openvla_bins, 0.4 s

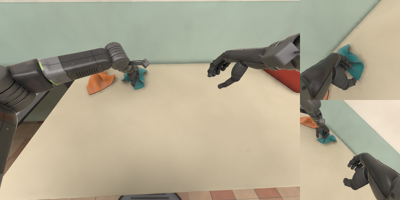R 234 -73 351, -7 50 86, -31 -84 46, 38, tips 15 20 125, 21 73 125, 4 73 125, -13 74 122, -28 76 109. L -85 -102 573, 0 66 75, -19 74 -65, 35, tips 15 -22 124, 21 -72 125, 4 -72 125, -12 -72 122, -27 -75 109. Base. Head 0 34. Camera 402, 0 -66 -75

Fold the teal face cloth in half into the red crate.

128 128 128 128 128 128 101 128 128 128 128 128 128 128 128 128 128 128 128 128 128 128 128 136 139 128 128 128 93 128 128 128 128 128 128 128 128 128 128 128 128 128 128 128 128 128 128 128 128
